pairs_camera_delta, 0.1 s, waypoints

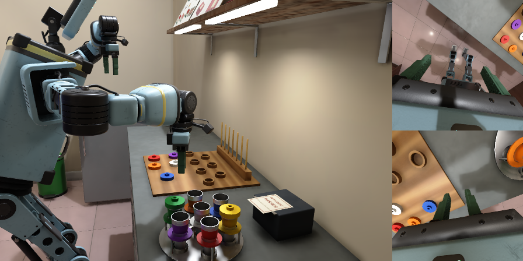R -45 116 938, -1 97 25, -3 25 -97, 32. L -393 -272 1368, -1 97 26, 57 22 -79, 110. Base. Camera 456, 1 -97 -26

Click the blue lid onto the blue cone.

R: position x=-44 y=-3 z=+89 rotation rx=+0.5 ry=-11.1 rz=-2.9 | L: position x=+0 y=+0 z=+0 rotation rx=+0.0 ry=-0.1 rz=+0.1 | base forward=+0 left=+0 turn_left=+0.0
